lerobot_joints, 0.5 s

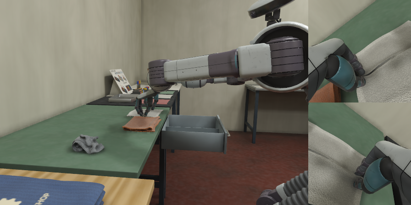R joints 103 46 -74 67 77 -45 -2, 972 -350 824, 9 2 -100, 93 36 9, 3, tips 22 43 154, 30 66 156, 6 66 155. L joints 114 3 -95 69 43 -82 94, 900 -155 824, 8 2 -100, -93 -36 -8, 4, tips 22 -43 153, 30 -68 155, 6 -67 156. Torso joints 365. Base. Camera -15 1182 1149, 52 -84 -16, -85 -53 1
{"right_j1.pos": 103.3, "right_j2.pos": 45.8, "right_j3.pos": -73.6, "right_j4.pos": 67.1, "right_j5.pos": 77.3, "right_j6.pos": -45.5, "right_j7.pos": -1.8, "right_grip.pos": 3, "right_thumb_x.pos": 21.6, "right_thumb_y.pos": 42.8, "right_thumb_z.pos": 153.9, "right_index_x.pos": 29.8, "right_index_y.pos": 66.3, "right_index_z.pos": 155.9, "right_middle_x.pos": 6.1, "right_middle_y.pos": 66.4, "right_middle_z.pos": 155.2, "left_j1.pos": 114.2, "left_j2.pos": 3.3, "left_j3.pos": -95.1, "left_j4.pos": 68.8, "left_j5.pos": 42.5, "left_j6.pos": -82.1, "left_j7.pos": 93.8, "left_grip.pos": 3, "left_thumb_x.pos": 21.6, "left_thumb_y.pos": -42.8, "left_thumb_z.pos": 153.4, "left_index_x.pos": 29.7, "left_index_y.pos": -67.9, "left_index_z.pos": 155.3, "left_middle_x.pos": 5.5, "left_middle_y.pos": -66.7, "left_middle_z.pos": 155.7, "t1.pos": 365.0, "forward.pos": 0.0, "left.pos": 0.0, "turn_left.pos": 0.0}

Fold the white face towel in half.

{"right_j1.pos": 102.8, "right_j2.pos": 46.3, "right_j3.pos": -73.4, "right_j4.pos": 67.6, "right_j5.pos": 77.3, "right_j6.pos": -44.9, "right_j7.pos": -1.7, "right_grip.pos": 0, "right_thumb_x.pos": 24.9, "right_thumb_y.pos": 78.0, "right_thumb_z.pos": 140.4, "right_index_x.pos": 28.3, "right_index_y.pos": 40.1, "right_index_z.pos": 144.8, "right_middle_x.pos": 6.9, "right_middle_y.pos": 53.0, "right_middle_z.pos": 149.0, "left_j1.pos": 114.0, "left_j2.pos": 3.1, "left_j3.pos": -95.6, "left_j4.pos": 69.3, "left_j5.pos": 41.7, "left_j6.pos": -82.4, "left_j7.pos": 94.5, "left_grip.pos": 0, "left_thumb_x.pos": 25.1, "left_thumb_y.pos": -77.6, "left_thumb_z.pos": 140.0, "left_index_x.pos": 28.9, "left_index_y.pos": -42.2, "left_index_z.pos": 145.1, "left_middle_x.pos": 6.6, "left_middle_y.pos": -50.6, "left_middle_z.pos": 149.1, "t1.pos": 364.6, "forward.pos": 0.0, "left.pos": 0.1, "turn_left.pos": 0.0}
